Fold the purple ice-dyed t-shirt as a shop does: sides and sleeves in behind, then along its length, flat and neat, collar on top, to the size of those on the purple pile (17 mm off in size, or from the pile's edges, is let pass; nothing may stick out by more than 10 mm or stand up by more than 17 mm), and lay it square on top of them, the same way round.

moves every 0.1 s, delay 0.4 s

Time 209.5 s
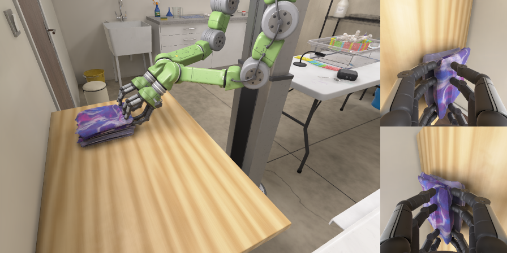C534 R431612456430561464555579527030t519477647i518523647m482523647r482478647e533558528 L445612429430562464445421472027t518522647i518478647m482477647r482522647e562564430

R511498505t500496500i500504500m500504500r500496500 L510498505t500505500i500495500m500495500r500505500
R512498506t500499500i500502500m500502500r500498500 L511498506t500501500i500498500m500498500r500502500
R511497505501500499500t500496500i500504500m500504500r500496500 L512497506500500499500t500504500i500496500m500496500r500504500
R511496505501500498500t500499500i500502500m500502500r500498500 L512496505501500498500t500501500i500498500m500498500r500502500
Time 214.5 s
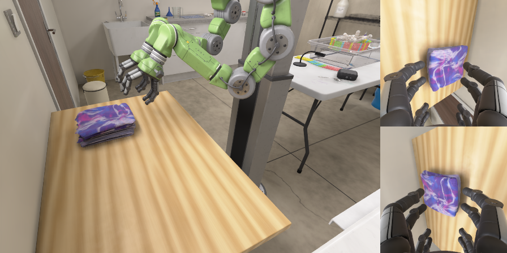C534 R440589460446580472571560536074t519455647i518545647m482545647r482455647e529562525 L453590434446580473429440464075t518546647i518455647m482455647r482545647e552575432

Re499502499 Le498502501
Re498506499 Le497506501
Le495509502
Le494510502
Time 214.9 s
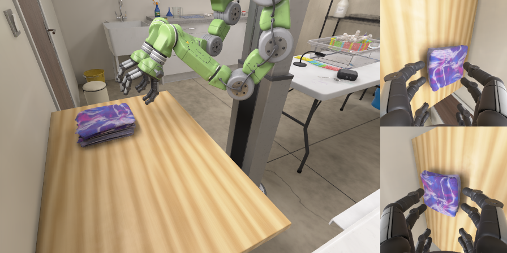C534 R440589460446580472571560536074t519455647i518545647m482545647r482455647e529563525 L453590434446580473429440464075t518546647i518455647m482455647r482545647e552576433

hold
hold
hold
hold
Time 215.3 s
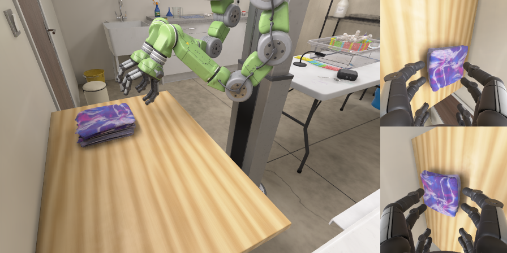C534 R440589460446580472571560536075t519455647i518545647m482545647r482455647e529566525 L453590434446580473429440464075t518546647i518455647m482455647r482545647e551579433

R501500500
hold
hold
hold
hold
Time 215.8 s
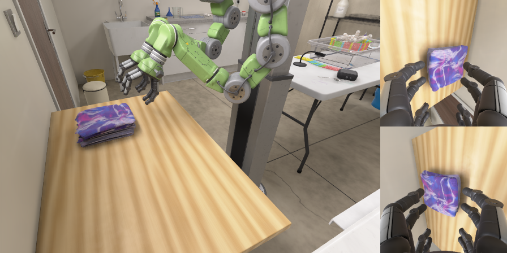C534 R440589460446580472571560536075t519455647i518545647m482545647r482455647e528567524 L453590434446580473429440464075t518546647i518455647m482455647r482545647e550580433

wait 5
R497499498501500499500t500502500i500497500m500497500r500503500 L497499498501500499500t500498500i500503500m500503500r500497500
R493499496501500497500t500506499i500491499m500491499r500510499 L493499496501500497500t500493499i500509499m500510499r500490499
R490499495502500496500t500501500i500498500m500498500r500503500 L490499495502500496500t500499500i500501500m500502500r500498500
R488500495502500496500t500508499i500489499m500489499r500511499 L489500494502500496500t500492499i500511499m500512499r500488499
R487499494502500495500t499500500i500502500m500502500r500497500 L488499493502500495500t500501500i500498500m500498500r500502500
R487498493502500495500t500502500i500501500m500501500r500499500 L487498493502500495500t500498500i500501500m500499500r500501500
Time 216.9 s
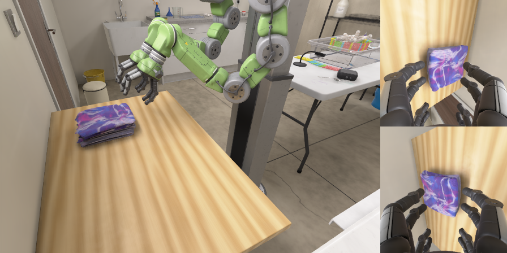C534 R439589460447580473572559536073t519455647i518544647m482544647r482456647e527567524 L452589433447581474428441464073t518545647i518456647m482456647r482544647e549580433

R486498492503500495500t500499500i500503500m500503500 L485498493503500495500i500497500
R485499492503500494500i500499500m500499500r500501500 L484499492503500494500i500501500m500501500r500499500
R484499492503500494500t500504499i500493499m500493499r500507499 L484499491503500494500t500496499i500507499m500508499r500492499
R483499492503500494500t500502500i500498500m500498500r500502500 L483499491503500494500t500498500i500502500m500502500r500498500
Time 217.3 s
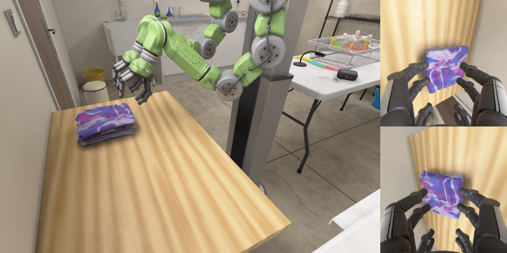C534 R434589457453585475576553538061t518461646i518538646m482538646r482463646e521565518 L447590431453585476424447462062t518540646i518462647m482463646r482537646e542578434

R482498491503500494500t500505500i500494500m500494500r500506500 L483499492503500494500t500495500i500506500m500506500r500494500
R482498491503500493500t500512499i500484498m500484498r500515498 L482498491504500493500t500488499i500515498m500515498r500485498
R482498491504500493500t500500501i500499500m500499500r500501500 L482498490504500493500t500499500i500501500m500501500r500499500
R481499490504500493500t500507499i500490498m500490498r500510498 L481498490503500493500t500493499i500509499m500509499r500491499
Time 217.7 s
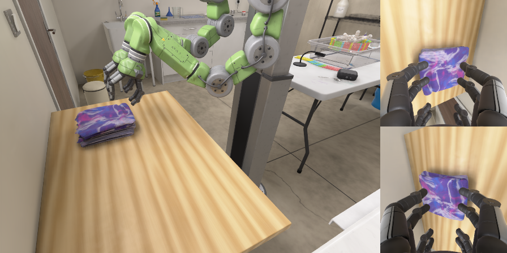C534 R427589454460589479580545540059t518462646i518537646m482536646r482464646e511561511 L440590427460590480420456460059t518538646i518464646m482464646r482536646e532574433

R481499490503500493500t500498501i500505501m500505501r500495501 L482499491503500494500t500502501i500495501m500495501r500505501
R482498491503500494500t500502500i500501501m500501501r500499501 L482499491503500494500t500498501i500499501m500499501r500501501
R482498491503500494500 L482499491503500493500
R482498491503500494500t500503500i500499501m500499501r500501501 L482498492504500493500t500497500i500501500m500501500r500499500
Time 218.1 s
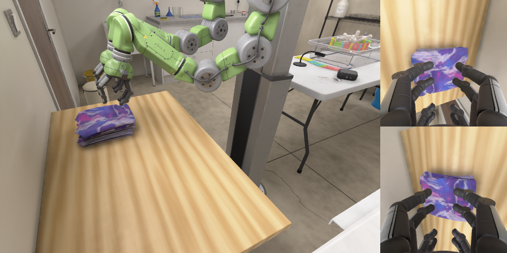C534 R419589450470594484584534542045t518468646i518529646m482528646r482471646e499556504 L433590423470594485416466458045t518532646i518471646m482472645r482528646e521568432

R482499491503500493500t500504499i500493499m500493499r500506499 L482498491504500494500t500496499i500507499m500506499r500494499
R483499492503500494500t500502500i500498500m500498500r500502500 L483499491503500494500t500497500i500502500m500502500r500498500
R483498492503500494500t500504500i500494499m500494499r500506499 L483499491503500494500t500496499i500505499m500505499r500495499
R484498492503500495500t500510498i500486497m500487497r500514497 L484499492503500495500t500490498i500512497m500512497r500488497
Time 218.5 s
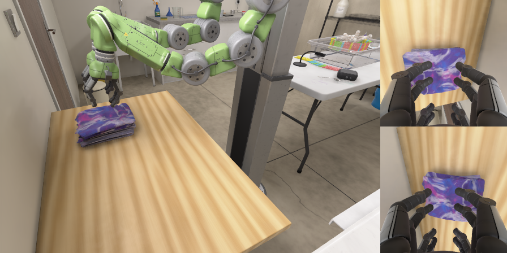C534 R411589446479597489587523544045t518469647i518530647m482530647r482470646e488548496 L425590419480597489413477456045t518530647i518470647m482470646r482530647e510561429

R485498492502500495500t500500501i500499500m500499500r500500501 L486498493502500495500t500498500i500502500m500502500r500498500
R487499493502500495500t500505498i500492498m500492498r500508498 L487498493502500495500t500494498i500509498m500508498r500491498
R488499494502500495500t500498501i500505502m500505502r500495502 L487498494502500496500t500503501i500496502m500496502r500504502
R489499495502500496500t500499500i500502501m500502501r500499500 L488499494502500496500
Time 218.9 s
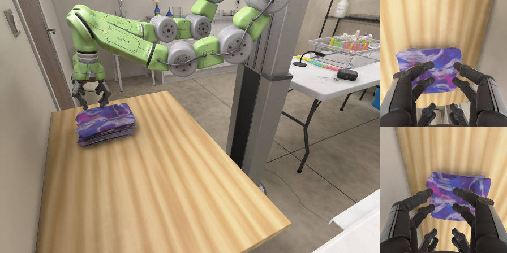C534 R404589442489599494589512545036t518474646i518525646m482525646r482474646e476539489 L417590416489599494411488455036t518526646i518474646m482474646r482526646e499552426

R490498495502500497500t500499501r500496501 L490499495502500497500t500502502i500496502m500497502r500504502
R492498496501500498500i500502501m500502501 L492498496502500497500m500499501
R496498498e490489495
R500498501500500500500i500501500e495498498 Le496495499
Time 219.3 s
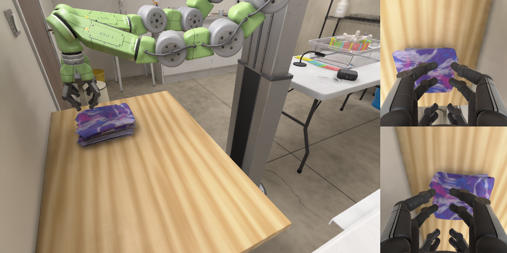C534 R398589439497600498589504545026t518477646i518520646m482520646r482480646e467529484 L411590413497600498411496455026t518522645i518480645m482479645r482520645e490543423

L503500501
R503498501
R503500501
R502504501 L502503500e499503499
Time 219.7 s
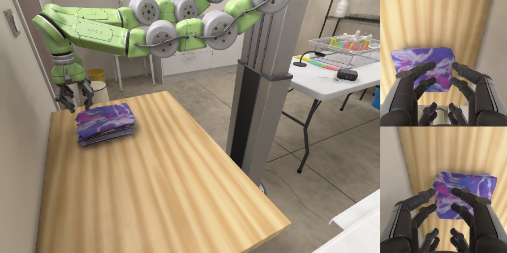C534 R395589437500600499589500545030t518477646i518523647m482523647r482477646e461522480 L408590411501600500411501455030t518523647i518477647m482477647r482523647e485535421

R502512501e498510500 L501512500e499512500
R502520501e498520500 L502521501e498521499
R502525501e498525499 L501525501e498525500
R502526501e498526499 L502527501e498525500
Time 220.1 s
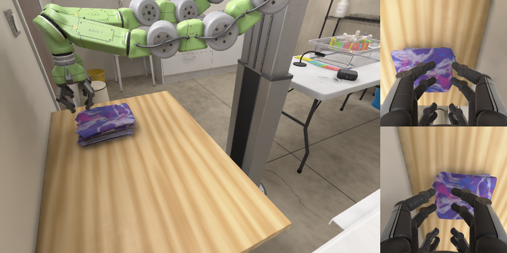C534 R395589438500600499589500545030t518477646i518523646m482523647r482477646e461522480 L408590411500600500411500455030t518523647i518477647m482477647r482523647e485535421

R503525502e498524500 L502525500e499523499
R503521502e498521500 L503520500e499520499
R502513501e497514499 L502512501e498514499
R502504501 L502504501
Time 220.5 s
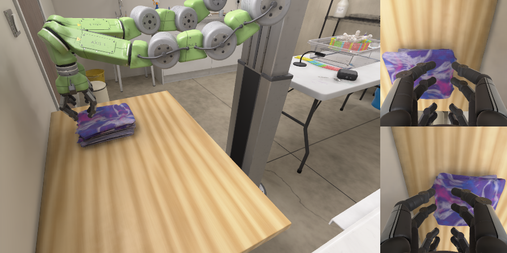C534 R395598437500600499589500545030t518477646i518523646m482523647r482477646e460530480 L408599411500600500411500455030t518523647i518477647m482477647r482523647e485543421

hold
hold
hold
hold
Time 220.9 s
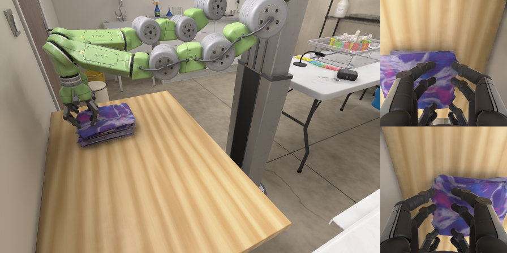C534 R395606437500600499589500545030t518477646i518523646m482523647r482477646e460539480 L408607411500600500411500455030t518523647i518477647m482477647r482523647e485553421

R502501501 L502501500
R503502501e498504499 L502502500
R503504500e498507499 L503504500e498500499
R503505500e498507499 L503504500e499498499
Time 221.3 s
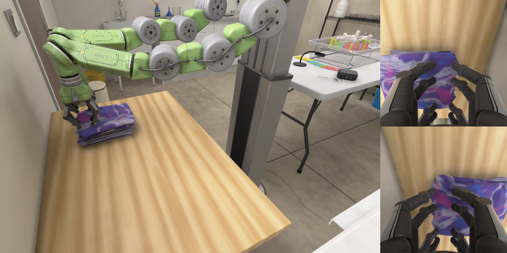C534 R395606438500600499589500545030t518477646i518523646m482523647r482477646e460539480 L408606411500600500411500455030t518523647i518477647m482477647r482523647e485553421

R503505501e499504499 L503504500
R504506501e499503499 L503506500e499499499
R504506500e499502499 L503506499
R503507500e498502499 L503506499e499499499
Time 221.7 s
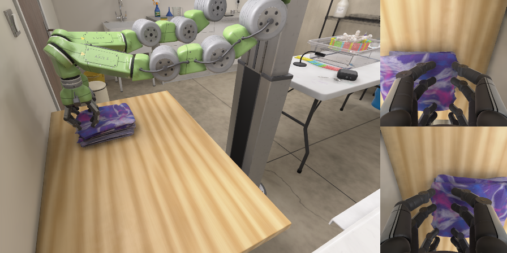C534 R395607437500600499589500545030t518477646i518523646m482523647r482477646e461541480 L409608411500600500411500455030t518523647i518477647m482477647r482523647e485554421

R504507500 L503506500
R504506500 L503505500
R503505500 L503505500
R503505501 L503504499
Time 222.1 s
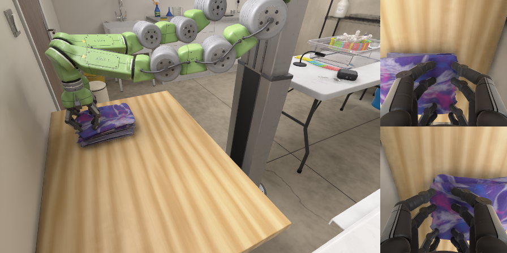C534 R396610437500600499589501545030t518477646i518523646m482523647r482477646e461543480 L409611411500600500411500455030t518523647i518477647m482477647r482523647e486554421

R503504501 L502504500
R503504501t500502500i500498500m500497499r500502500 L502504500t500498500i500503500m500502500r500497500
R504502501t500504499i500493498m500492497r500506498e499498499 L503502501t500494498i500508498m500508498r500492498e499506500
Rt500514495i500479493m500478492r500520493e500501500 L504501501t500487496i500518494m500517494r500483494e499505500
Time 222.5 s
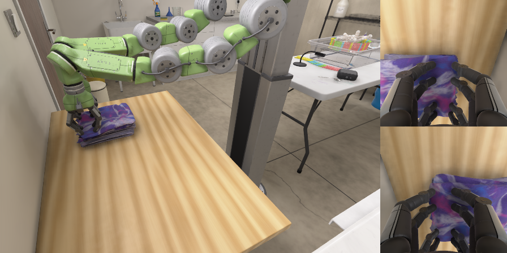C534 R396613437500600499589500545030t518477646i518523646m482523647r482477646e461545480 L409613410500600500411500455030t518523647i518477647m482477647r482523647e486555421

R505501502t500523490i500467484m500466484r500533485 L505501501t500479491i500529487m500528487r500472487e502504500
R504500502t500525488i500466481m500466481r500534482 L504500501t500476488i500533482m500533482r500467482e502501500
R505499503t500519491i500476486m500474485r500526486 L504500502t500481491i500525486m500525486r500475486e502502500
R505498503m500474486 L504499502m500525487e502502500
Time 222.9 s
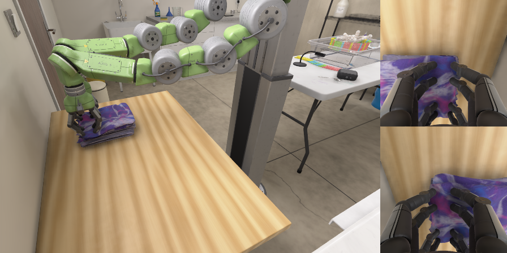C534 R397614437500600499589500545024t518479646i518519645m482519645r482480645e461545480 L410614410500600500411500455022t518519646i518481646m482481646r482519646e486556421

R505499503i500476486m500474485r500526486 L505498502t500481491i500525486m500526486r500474486e501502500
R505499502t500519490i500474485m500473484r500527484 L505499502t500480489i500527484m500527484r500473484
R504500502m500472483r500528484 L504499502i500528483m500528483r500471483
R504499502t500520490 L504500502t500479489
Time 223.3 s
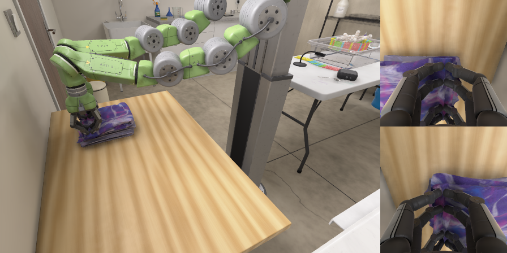C534 R398614437500600499589501545000t518490642i518506641m482507641r482492642e463547480 L411615411500600500411500455000t518509643i518493642m482493641r482507642e488558421

R503499503
R504500503i500474484r500529483 L504499501
R503499502t500521489i500473483m500471482 Lt500479488i500529482m500529482r500471482
R502498501r500529482 Lt500478488
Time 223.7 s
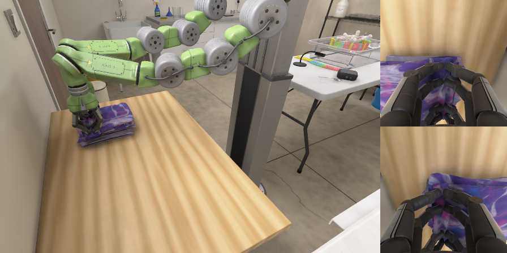C534 R399614437500600499589501545000t518490643i518505642m482506642r482492643e464549481 L412614411500600500411500455000t518509644i518493642m482493642r482507643e489560421

R502498501i500472483 L501498501
R502498501t500521488m500470481r500530482 L501498501r500470482
R502497501 L502496501m500530482
R502495501t500522488 L503494500i500530481
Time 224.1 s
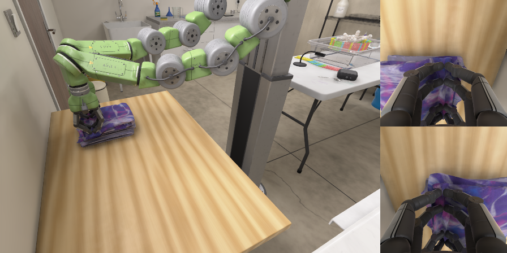C534 R399614438500600499589501545000t518490644i518506642m482506643r482492643e464550481 L413614412500600500411500455000t518509644i518493643m482493643r482507643e489560421

R503492502i500472482 L503492501t500478487r500470481
R503490502r500530481 L503491501m500531481
R504488502 L503488501
R504487502 L503487501
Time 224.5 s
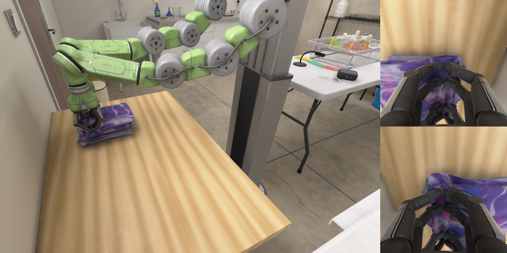C534 R399614438500600499589500545000t518490644i518506643m482506643r482492643e464550481 L413613412500600500411500455000t518508644i518493643m482493643r482507643e489560422

R504487502 L504487502r500469480
R504487503 L505486502
R505486503 L505486502
R505487503 L505487502
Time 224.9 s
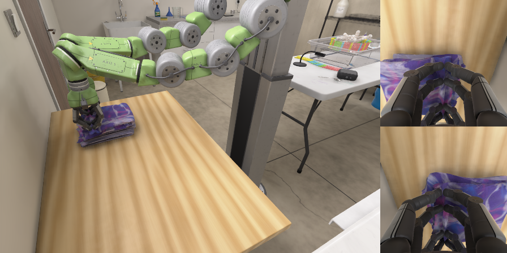C534 R400610438500600499589501545000t518490644i518506643m482506643r482492643e465549482 L413610412500600500411500455000t518508644i518493643m482493644r482508644e489559422

R505489502 L505489502
R503491502 L504491502
R502493501500500499500 L502494501
hold
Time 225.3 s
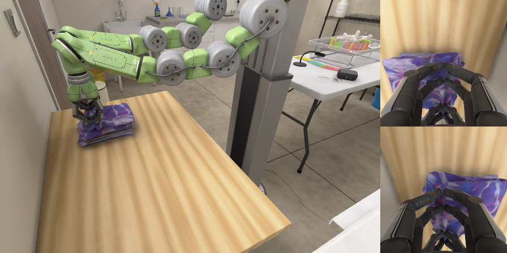C534 R401604439499600499589501545000t518490644i518506643m482506643r482492643e466548482 L415604412500600500411500455000t518508644i518493643m482493644r482508644e490558422

R502499501
R502500501
hold
hold
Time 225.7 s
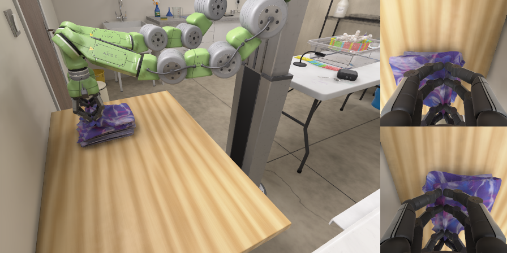C534 R402601439500600499589500545000t518490644i518506643m482506643r482492643e466547483 L415601413500600500411500455000t518508644i518493643m482493644r482508644e490557422

R502499502 L503499501
L503498501
R502499502
hold
hold
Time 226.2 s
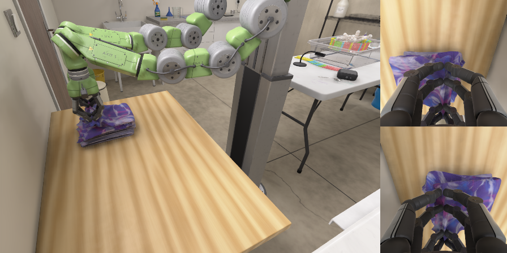C534 R402601439501600499589500545000t518490644i518506643m482506643r482492643e466546483 L415602413500600500411500455000t518508644i518493643m482493644r482508644e490556422

hold
hold
hold
R503495501499500503500 L503497501499500503500
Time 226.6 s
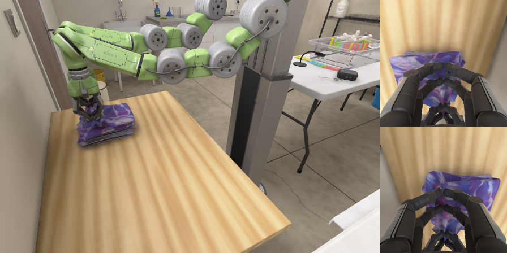C534 R402601440501600499589500545000t518490644i518506643m482506643r482492643e466547483 L416601413500600500411500455000t518508644i518493643m482493644r482508644e490557422

R504492502497500506500 L504494502497500506500
R506490503496500508500 L506492503496500507500
R506489504496500508500 L507490503496500508500
R506489503497500508500 L506489503496500508500
R505489503497500508500 L505488503496500508500
R505488503496500508500 L505487503496500507500
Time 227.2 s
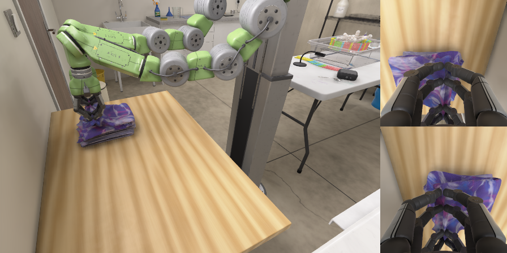C534 R403600440495600497589506545000t518490644i518506643m482506643r482492643e469549484 L416600413495600497411494455000t518508644i518493643m482493644r482508644e493559423

R505486503496500508500 L506487502496500508500
R506485503496500508500 L506485502496500508500
R506484503496500508500 L506485503496500508500
R505484503496500508500 L505484503496500509500
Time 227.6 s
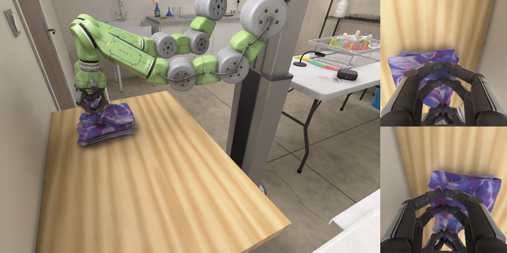C534 R404595441483598491588519544000t518490644i518506643m482506643r482492643e475555488 L418596414484598492412482456000t518508644i518493643m482493644r482508644e498564425

R504484502496500509500r500531481 L505484502496500509500
R504484502496500509500 L504483501495500509500m500530480
R504483502495500509500 L504483502495500509500
R503482501495500509500t500523487 L503482502496500509500
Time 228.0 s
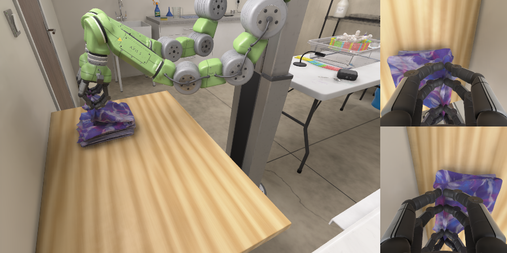C534 R406589442472595485585532543000t518490644i518506643m482506643r482492643e481560491 L419590415472595486415469457000t518509644i518493643m482493644r482508644e503568427

R503482501496500509500m500469480 L503482501496500508500
R502481501496500509500 L502481500496500508500i500530481
R502482501496500509500i500471482 L502482500495500509500
R501482501496500509500r500531480 L501482501495500509500
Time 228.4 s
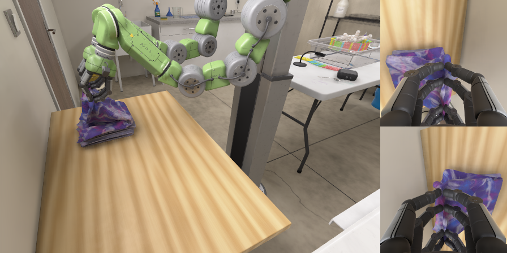C534 R407582442460589479580545540000t518490644i518506643m482506643r482492644e486564494 L420583416460589480420455460000t518509644i518493643m482493644r482508644e507572429

R501482500496500508500 L501483500496500508500
R500482500496500508500 L500482500496500508500
R499483500496500508500 L499483499496500508500
R499484500496500508500 L499483499496500508500
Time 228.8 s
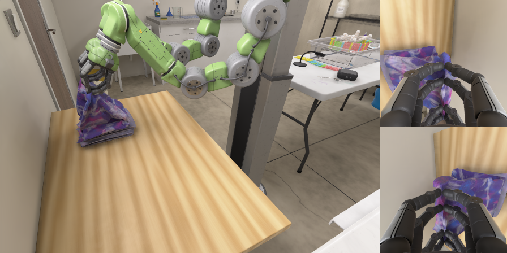C534 R407574442449582474573557537000t518490645i518505642m482506643r482492644e489567496 L420575416449582474426443463000t518509644i518493643m482493644r482508644e509574431

R498484499496500508500 L499484499496500508500t500477487
R498484499497500507500 L498485499496499508500
R498485499497500507500 L498485499497500507500
R498486499497500507500 L498485499497500506500
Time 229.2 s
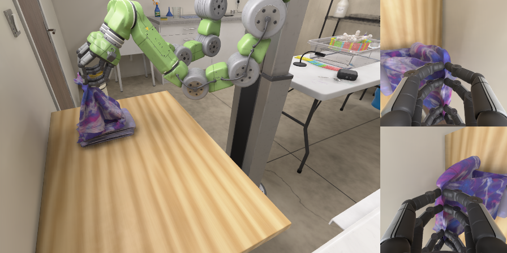C534 R406567442441574469566567533000t518490645i518505643m482506643r482492644e491569497 L419568415441575470433433467000t518509644i518493643m482493643r482508644e510576432

R498487498497500506500 L498486498497500506500
R498488498497500505500 L498488498497500506500
R497488499497500505500 L497489498497500506500
R497490499498501505500 L497490499498500505500
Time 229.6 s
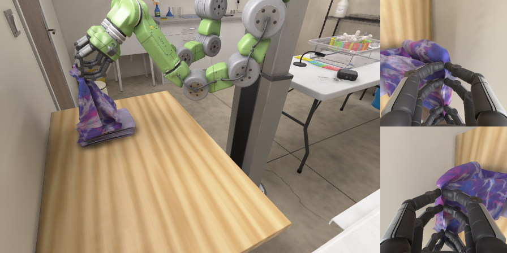C534 R405561441433566466559575530000t518490645i518505642m482506643r482492644e492570497 L418561415433567467440425470000t518509645i518493643m482493643r482508644e511577433

R498491499498501504500 L498491499498500504500
R500494499499500503500 L500494499
hold
hold
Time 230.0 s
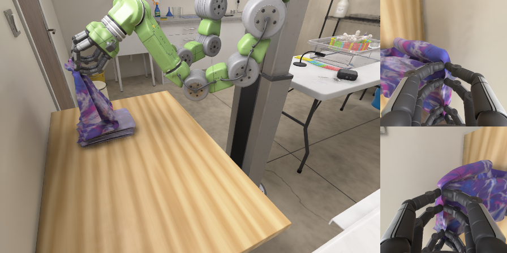C534 R403556441429560463554580527000t518490645i518505642m482506643r482492644e493571497 L416557414428560464447420473000t518509645i518493643m482493643r482508644e511578433

hold
hold
hold
R501500500 L500500500
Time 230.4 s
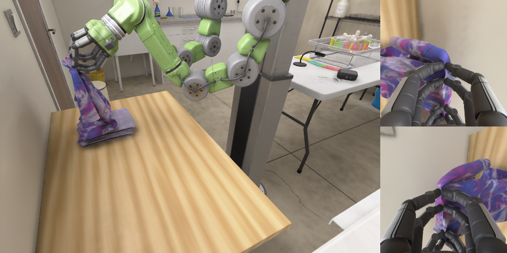C534 R402554440427557463551582526000t518490645i518505642m482506643r482492644e493572497 L416555413427557463449418475000t518509645i518493643m482493643r482508644e511578433

hold
hold
hold
hold
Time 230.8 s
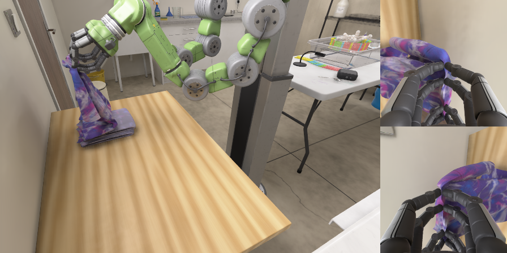C534 R402554440427557463551582526000t518490645i518505642m482506643r482492644e493572497 L416555413427557463449418475000t518509645i518493643m482493643r482508644e511578433

hold
hold
hold
hold
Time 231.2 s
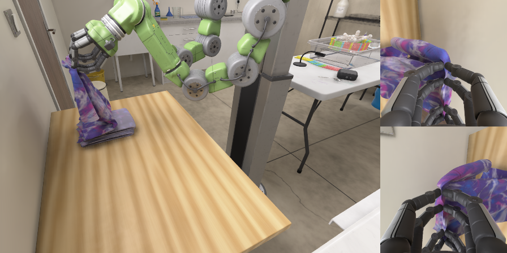C534 R402554440427557463551582526000t518490645i518505642m482506643r482492644e493572497 L415555413427557463448418475000t518509645i518493643m482493643r482508644e511578433

hold
hold
hold
hold
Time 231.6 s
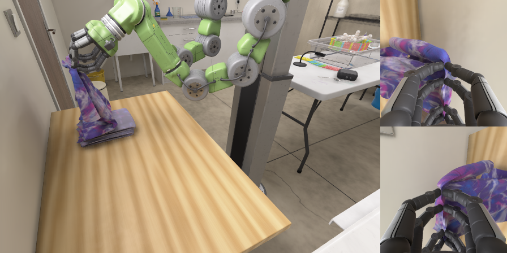C534 R402554440427557463551582526000t518490645i518505642m482506643r482492644e493572497 L415555413427557463448418475000t518509645i518493643m482493643r482508644e511578433

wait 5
R501497501 L501497501
R501492501e498493500 L501491501e497494499
R501484501e498486499 L501484500e496487499
R501478500e497481498 L502478500e496482499
R501478500e497482498 L502479500e497481499
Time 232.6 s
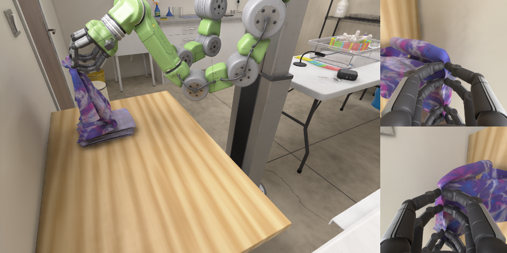C534 R402554440427557463551582526000t518490645i518505642m482506643r482492644e493572497 L415555413427557463448418475000t518509645i518493643m482493643r482508644e511578433

R501482500e498483499 L502482500e498483499
R501485501e499485500 L501485500e500485499
R501484501e499485500 L501484500e500485499
R501484500e499485500 L501485500e500485499
